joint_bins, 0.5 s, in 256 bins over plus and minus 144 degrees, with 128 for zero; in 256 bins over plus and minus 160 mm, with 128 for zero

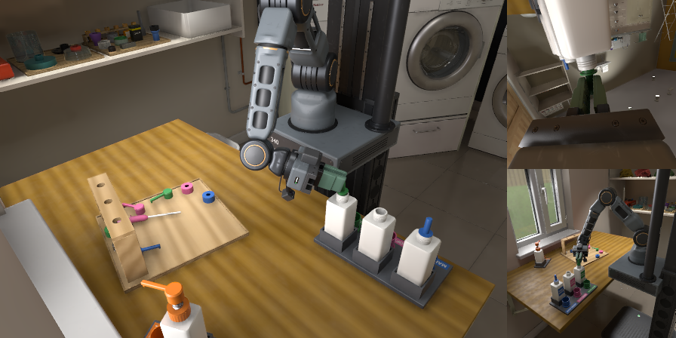R joints -24 37 118 75 81 25, 318 308 188, -54 80 -26, -83 -56 0, 10. Torso joints 535. Base. Camera 849 693 647, -51 -66 -55, -77 64 -5

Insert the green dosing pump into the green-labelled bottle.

128 128 128 128 128 128 67 128 128 128 128
